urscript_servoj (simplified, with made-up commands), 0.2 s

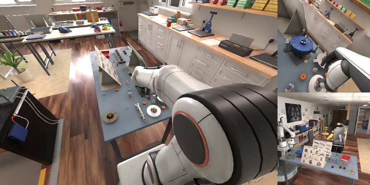R joints 8 -10 132 -61 57 77, 474 -167 124, 2 -1 -100, 34 -94 2, 49, tips 21 31 177, 34 101 178, 9 101 178, -14 57 93, -30 56 84. Torso joints 460. Base. Head -22 45. Camera 16 126 689, 66 -27 -71, -37 -93 0
servoj([0.1319, -0.1737, 2.2990, -1.0710, 0.9892, 1.3383])
rq_move(163)
set_thumb([0.021, 0.031, 0.177])
set_index([0.034, 0.101, 0.178])
set_middle([0.009, 0.101, 0.178])
set_ring([-0.014, 0.057, 0.093])
set_little([-0.030, 0.056, 0.084])
set_torso([0.460])
set_base([0.000, 0.000, 0.0000])
set_head([-0.3843, 0.7823])

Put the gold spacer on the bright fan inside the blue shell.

servoj([0.1201, -0.2153, 2.4218, -1.1007, 0.9754, 1.4451])
set_index([0.033, 0.102, 0.178])
set_ring([-0.014, 0.058, 0.093])
set_base([0.000, 0.000, -0.0004])
